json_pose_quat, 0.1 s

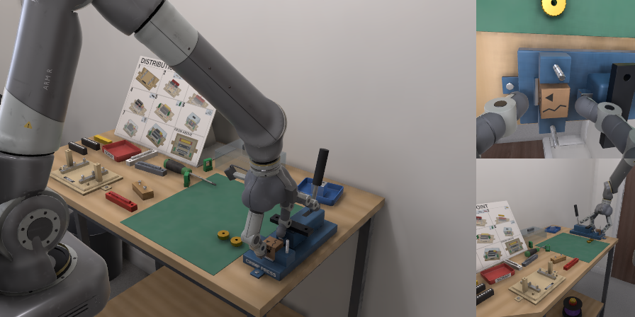R 479 -196 67, 17 1 -99, 98 6 17, 48, tips 0 -40 176, 30 123 159, 0 31 178, -30 125 157. Camera -176 -710 637, 66 62 -42, 68 -73 0
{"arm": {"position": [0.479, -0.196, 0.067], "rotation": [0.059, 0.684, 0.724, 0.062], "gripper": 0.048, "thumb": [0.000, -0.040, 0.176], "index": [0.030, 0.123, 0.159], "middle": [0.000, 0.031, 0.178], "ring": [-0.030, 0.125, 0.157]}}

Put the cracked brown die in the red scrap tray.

{"arm": {"position": [0.479, -0.196, 0.060], "rotation": [0.060, 0.685, 0.723, 0.064], "gripper": 0.031, "thumb": [0.000, -0.027, 0.176], "index": [0.030, 0.125, 0.157], "middle": [0.000, 0.025, 0.178]}}
